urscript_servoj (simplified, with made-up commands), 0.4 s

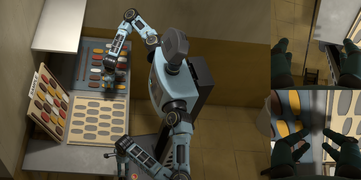R joints 61 80 -95 135 62 -70 -18, 301 -270 114, 0 1 -100, 22 98 1, 28, tips 19 -22 130, 19 22 130, -19 22 130, -19 -21 130. L joints 35 80 -55 136 -110 83 -35, 322 271 171, 0 0 -100, 0 -100 0, 112, tips 19 66 131, 19 -66 131, -19 -66 131, -19 66 131. Torso joints 799. Base. Camera 524 830 1628, -20 -55 -81, -97 20 11
right: servoj([1.0631, 1.4022, -1.6526, 2.3487, 1.0836, -1.2235, -0.3169])
right: rq_move(192)
right: set_thumb([0.019, -0.022, 0.130])
right: set_index([0.019, 0.022, 0.130])
right: set_middle([-0.019, 0.022, 0.130])
right: set_ring([-0.019, -0.021, 0.130])
left: servoj([0.6184, 1.3943, -0.9627, 2.3804, -1.9189, 1.4444, -0.6110])
left: rq_move(0)
left: set_thumb([0.019, 0.066, 0.131])
left: set_index([0.019, -0.066, 0.131])
left: set_middle([-0.019, -0.066, 0.131])
left: set_ring([-0.019, 0.066, 0.131])
set_torso([0.799])
set_base([0.000, 0.000, 0.0000])

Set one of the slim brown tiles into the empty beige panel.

right: servoj([0.9108, 1.7010, -1.7646, 2.3469, 0.9531, -0.9369, -0.5072])
right: rq_move(176)
right: set_thumb([0.019, -0.025, 0.131])
right: set_index([0.019, 0.026, 0.131])
right: set_middle([-0.019, 0.026, 0.131])
right: set_ring([-0.019, -0.026, 0.131])
left: servoj([0.6189, 1.3925, -0.9629, 2.3793, -1.9199, 1.4462, -0.6110])
set_base([0.000, 0.000, -0.0001])
